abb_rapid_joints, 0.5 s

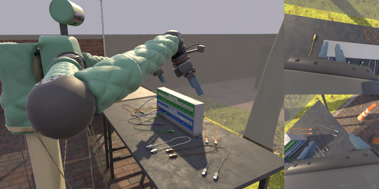R joints 97 91 -80 135 -105 88 -117, 571 -502 402, 47 -17 -87, -35 -94 0, 110. L joints 74 56 -72 124 -123 86 -113, 739 230 274, 51 1 -86, 3 -100 0, 24. Torso joints 718. Base. Camera 151 -1140 590, 28 92 -28, 96 -29 -2
T_ROB_R: MoveAbsJ [97.2,91.1,-80.5,135.0,-105.4,88.3,-116.6], vmax, fine, tool0;
T_ROB_R: g_MoveTo 110.0;
T_ROB_L: MoveAbsJ [73.9,55.6,-72.1,124.0,-123.4,86.4,-113.1], vmax, fine, tool0;
T_ROB_L: g_MoveTo 23.8;
Set_torso [717.8];
Set_base [0.0,0.0,0.0];

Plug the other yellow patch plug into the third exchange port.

T_ROB_R: MoveAbsJ [97.1,91.1,-80.5,134.9,-105.5,88.3,-116.7], vmax, fine, tool0;
T_ROB_L: MoveAbsJ [68.1,64.0,-72.7,116.7,-124.1,72.1,-126.7], vmax, fine, tool0;
